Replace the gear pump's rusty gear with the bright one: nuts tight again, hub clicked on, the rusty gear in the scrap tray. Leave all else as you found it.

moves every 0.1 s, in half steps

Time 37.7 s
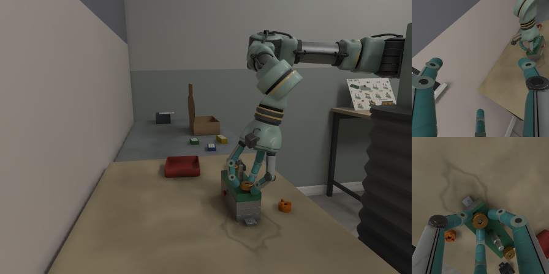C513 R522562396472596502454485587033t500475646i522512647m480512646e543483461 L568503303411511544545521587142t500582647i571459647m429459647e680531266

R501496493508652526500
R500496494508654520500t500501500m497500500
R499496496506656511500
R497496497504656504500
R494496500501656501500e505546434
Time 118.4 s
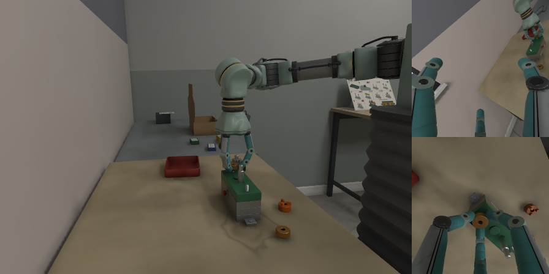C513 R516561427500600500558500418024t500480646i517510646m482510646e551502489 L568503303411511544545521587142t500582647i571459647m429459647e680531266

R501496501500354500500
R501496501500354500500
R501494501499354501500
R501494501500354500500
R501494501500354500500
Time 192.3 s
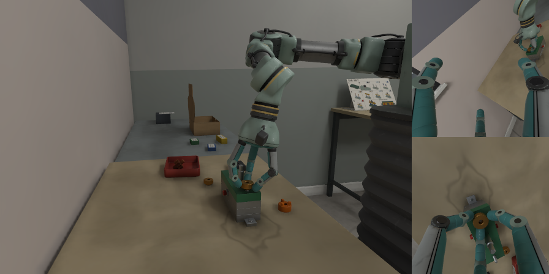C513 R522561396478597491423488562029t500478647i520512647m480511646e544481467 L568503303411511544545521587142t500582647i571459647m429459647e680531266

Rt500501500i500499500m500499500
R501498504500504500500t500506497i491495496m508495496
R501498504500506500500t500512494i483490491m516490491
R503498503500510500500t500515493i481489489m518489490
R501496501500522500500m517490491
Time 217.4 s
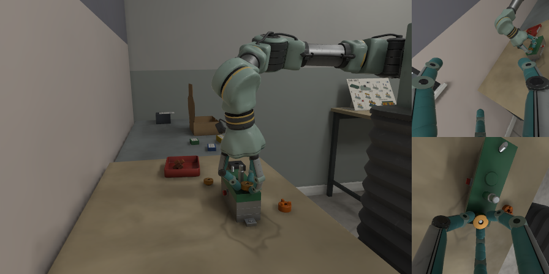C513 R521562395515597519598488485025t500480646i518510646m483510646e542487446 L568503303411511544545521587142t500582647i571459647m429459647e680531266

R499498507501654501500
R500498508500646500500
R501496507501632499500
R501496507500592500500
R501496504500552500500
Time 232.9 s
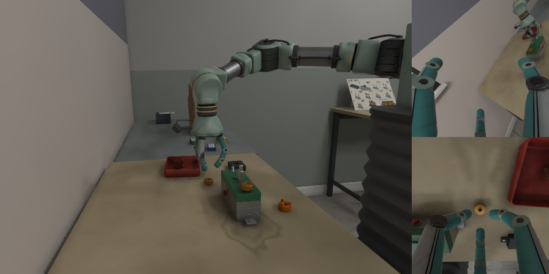C513 R499568446500600500537500593038t500473647i523514647m477513647e551486489 L568503303411511544545521587142t500582647i571459647m429459647e680531266

hold
R503504500
hold
hold
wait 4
R503510500
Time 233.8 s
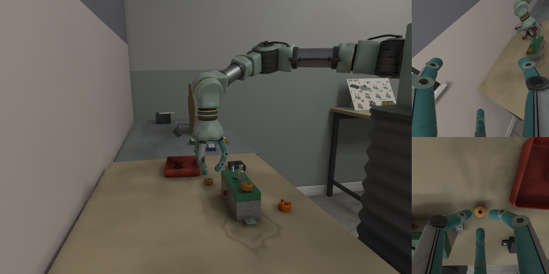C513 R499570446500600500536500593038t500473647i523514647m476513647e551488489 L568503303411511544545521587142t500582647i571459647m429459647e680531266

R503522500
R504536501
R503542503
R503542503
R504536501
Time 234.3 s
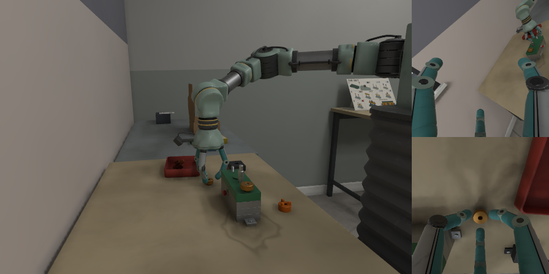C513 R499577446500600500536500593038t500473647i523514647m476513647e550492488 L568503303411511544545521587142t500582647i571459647m429459647e680531266

R503524500
hold
hold
R501498501
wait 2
Rt500506500i496497500m504498500
hold
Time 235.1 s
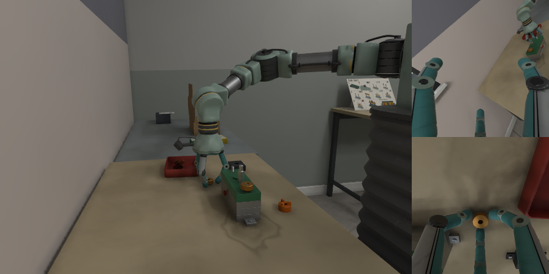C513 R499580446500600500536500593036t500475647i522513647m477513647e550494488 L568503303411511544545521587142t500582647i571459647m429459647e680531266

Rt500506500i495497500m504498500
Rt500506500i495497500m504498500
Rt500501499i500500499m504498500
Ri500500499m502499500
Rt500509496i490494495m508495496
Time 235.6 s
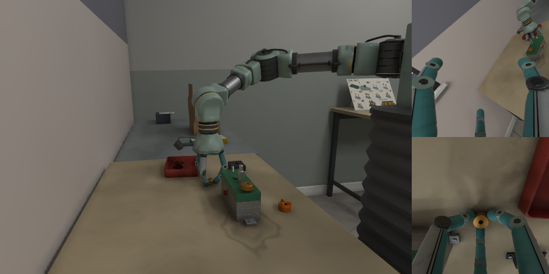C513 R499580446500600500536500593028t500479647i520512647m481511647e550494488 L568503303411511544545521587142t500582647i571459647m429459647e680531266

Rt500515494i483490492m514492492
Rt500515494i482489491m515491491
Rm515492492
R501488501
R501472501t500512495
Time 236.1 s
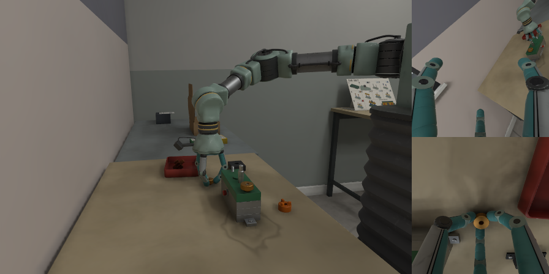C513 R499580446500600500536500593024t500482646i518511646m482510646e550494488 L568503303411511544545521587142t500582647i571459647m429459647e680531266

R501448501
R503426500
R506412497499490499500t500514494i482488491m516493492
R510410493499476499500t500515493i480487489m518492490
R517422486500454500500t500517492i478486488m520490489
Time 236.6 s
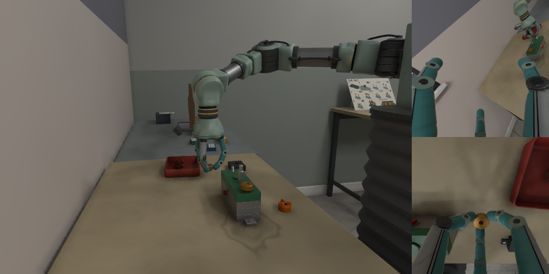C513 R499567446500600500532500595024t500482646i518511647m483510646e551486490 L568503303411511544545521587142t500582647i571459647m429459647e680531266

R524442476500430500500i477485487m521489488
R531460469500412500500m521490488
R536474465501400499500i477486486
R534480463501396499500
R534482463500394500500
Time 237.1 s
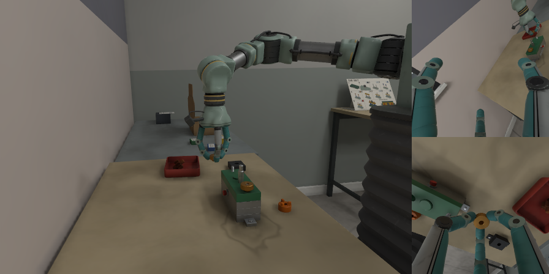C513 R505558440500600500476500597024t500482646i518511647m483510646e551479489 L568503303411511544545521587142t500582647i571459647m429459647e680531266

R534482463499394499500
R537482464499394499500
R537482464500394500500
R534482463500394500500
R533484465500400500500
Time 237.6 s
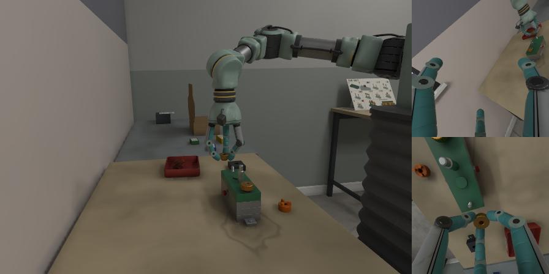C513 R512555432500600500417500556024t500482646i518511647m483510646e551475487 L568503303411511544545521587142t500582647i571459647m429459647e680531266

R530486468499408499500
R526494475499426499500
R519508485499450499500
R511516494500472500500m522491488
hold
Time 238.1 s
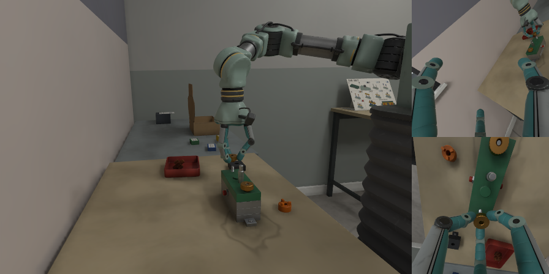C513 R516555427501600500401501511024t500482646i518511647m483510646e550474484 L568503303411511544545521587142t500582647i571459647m429459647e680531266

hold
hold
hold
R504504501
R506510503
R506516503
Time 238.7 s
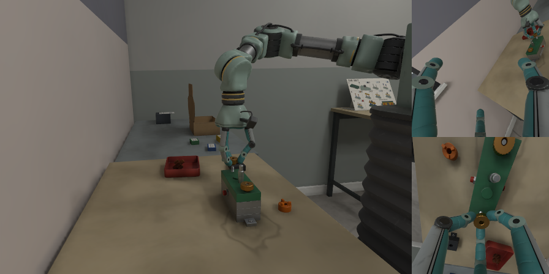C513 R516557427501600500400501509024t500482646i519511647m483510646e550475484 L568503303411511544545521587142t500582647i571459647m429459647e680531266

R504518504
R503518503
R503516503
R501512501
R501504501499500501500
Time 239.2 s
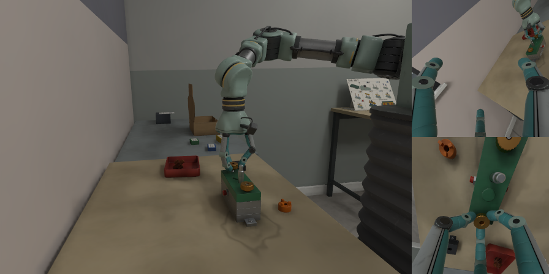C513 R516561427501600501400501509024t500482646i518511647m483510646e550477484 L568503303411511544545521587142t500582647i571459647m429459647e680531266

hold
hold
hold
hold
R503498500500530500500
R503498500500564500500e497502494
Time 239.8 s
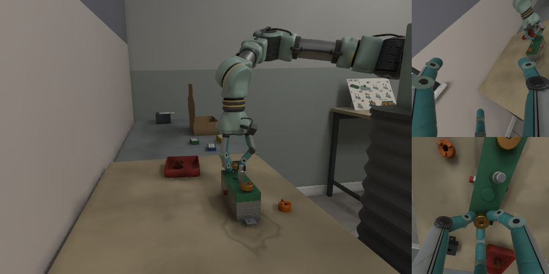C513 R516561427500600500401500511023t500482646i519511647m483510646e550477485 L568503303411511544545521587142t500582647i571459647m429459647e680531266

R501500501500602500500t501516492i476487486m522491488
R501498501500626500500
R501498501500642500500
R503498503500648500500
R503500503500650500500
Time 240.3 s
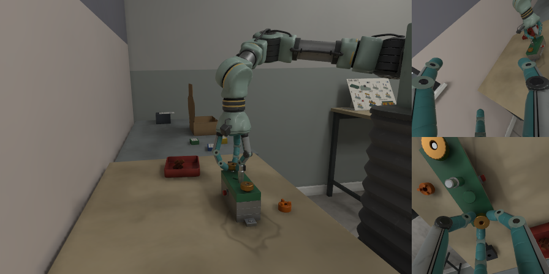C513 R516561427500600500441500581024t500482646i519510647m483511646e550479485 L568503303411511544545521587142t500582647i571459647m429459647e680531266

R503500503500650500500t501516492i475488486
R501500504500652500500
R503498506500652500500
R503498506500652500500
R506500506499652499500
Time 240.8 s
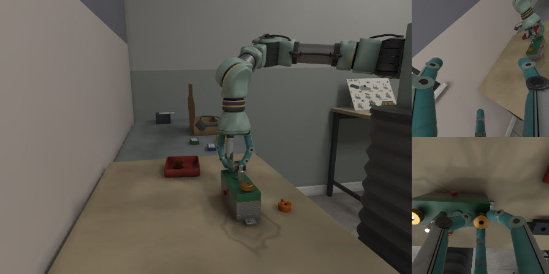C513 R516561427500600500539500592024t500482646i519511647m484511646e550483486 L568503303411511544545521587142t500582647i571459647m429459647e680531266

R506500506499650499500
R506500506499650499500
R506500506501650499500
R507498504501652499500e499516499
R507500504501652499500
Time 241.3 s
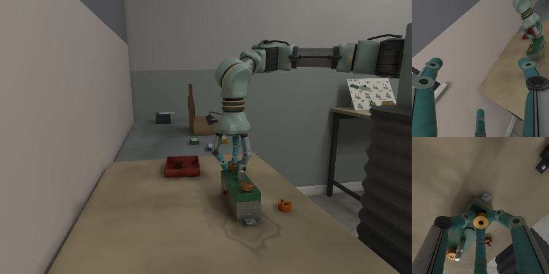C513 R516561427499600500599501514024t500481647i518510646m483510646e550487488 L568503303411511544545521587142t500582647i571459647m429459647e680531266

R507500504499652499500
R507500504499652499500t501518492i475489486m520490489
R508500503499652499500
R508498503500650500500
R507500501500650500500
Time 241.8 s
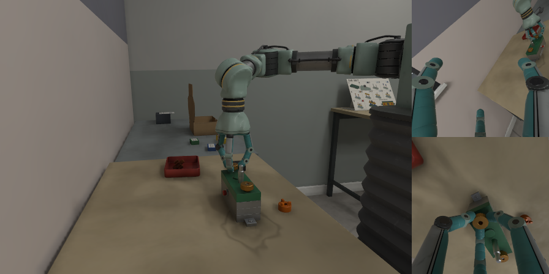C513 R516561427499600500561500421023t500481647i516512646m481509646e550492489 L568503304411511544545521587142t500582647i571459647m429459647e680531266

R506500500500650500500t501517492i478487487m523491488
R506500500499650499500
R506498500499642499500
R504500501499628499500t501517492i479485486m524492487
R504500501499590499500
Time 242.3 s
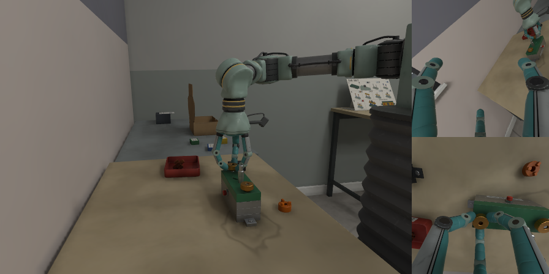C513 R516561427499600500467500405023t500482647i516512646m481510646e550498489 L568503303411511544545521587142t500582647i571459647m429459647e680531266

hold
hold
hold
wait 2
R504500501500498500500t500509496i489492494m513495494
R504500501500494500500t500499500i499500500m501500500
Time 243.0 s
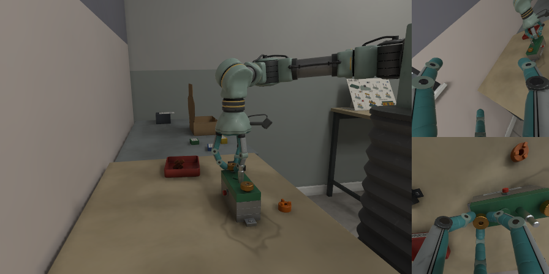C513 R516561427500600500447500415024t500481647i517512646m482511646e551499489 L568503303411511544545521587142t500582647i571459647m429459647e680531266

R504500501500482500500t500498500i501501500m499501500
R503500500500466500500t500497500i502501500m498501500
R503500500500430500500t500497500i503501500m498502500
R503498500500396500500t500494500i505502500m496503500
R501496501500368500500i504501500
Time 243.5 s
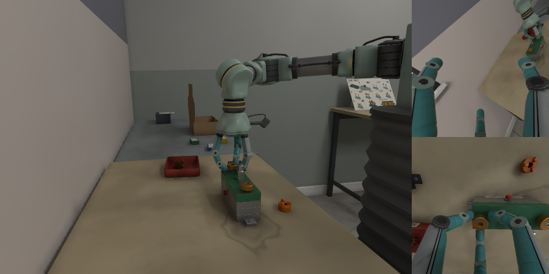C513 R517562427500600500476500403033t500476647i520514647m478513647e550498489 L568503303411511544545521587142t500582647i571459647m429459647e680531266

R501496501500358500500i503500500m499501500
R501496501500354500500
R501496501500354500500
R503496503500354500500
R501496501500354500500
